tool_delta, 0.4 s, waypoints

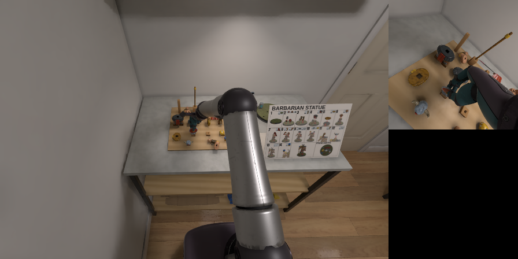R -5 756 682, -7 99 -14, -26 11 96, 1, tips 15 38 124, 24 54 126, 7 53 125, -10 40 60, -21 40 54. Base. Camera 828, 0 75 66, 100 0 0

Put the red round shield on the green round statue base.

R502495467500500500499t502516494i497489496m499494497r500501497l500501498 B500500500
